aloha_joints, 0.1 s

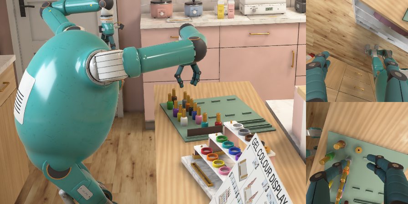R joints 112 30 -74 78 92 -91 65, 518 40 106, 0 1 -100, 99 12 0, 47, tips 0 -32 145, 12 31 146, -12 31 147. L joints 121 125 -74 143 -60 96 -44, 265 350 218, 0 0 -100, 0 -100 0, 126, tips 0 75 145, 12 -74 147, -12 -74 147. Torso joints 413. Base. Camera -430 -1718 750, 38 86 -34, 91 -42 -4
[2.115, 2.177, -1.297, 2.488, -1.049, 1.671, -0.765, 1.00, 0.000, 0.075, 0.145, 0.012, -0.074, 0.147, -0.012, -0.074, 0.147, 1.963, 0.521, -1.286, 1.359, 1.614, -1.583, 1.141, 0.37, 0.000, -0.032, 0.145, 0.012, 0.031, 0.146, -0.012, 0.031, 0.147, 0.413, 0.000, 0.000, 0.000]

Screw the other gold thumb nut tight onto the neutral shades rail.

[2.115, 2.180, -1.297, 2.488, -1.049, 1.671, -0.766, 1.00, 0.000, 0.075, 0.145, 0.012, -0.074, 0.147, -0.012, -0.074, 0.147, 1.923, 0.493, -1.304, 1.347, 1.570, -1.540, 1.148, 0.37, 0.000, -0.032, 0.145, 0.012, 0.032, 0.146, -0.012, 0.032, 0.147, 0.413, 0.000, 0.000, 0.000]
